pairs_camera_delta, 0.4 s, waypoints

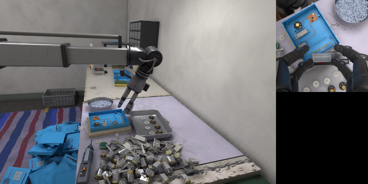R -57 54 731, -46 80 38, 18 -34 92, 52, tips 18 -34 147, 18 34 147, -18 28 148, -18 -29 149. Camera 415, 5 -93 -36

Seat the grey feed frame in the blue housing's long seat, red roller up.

position x=-24 y=+12 z=-22 rotation rx=+1.0 ry=-21.4 rz=-11.2 grip=+1 thumb thumb_x=+0 thumb_y=+0 thumb_z=+0 index index_x=+0 index_y=+0 index_z=+0 middle middle_x=+0 middle_y=-11 middle_z=-2 ring ring_x=+0 ring_y=+11 ring_z=-2
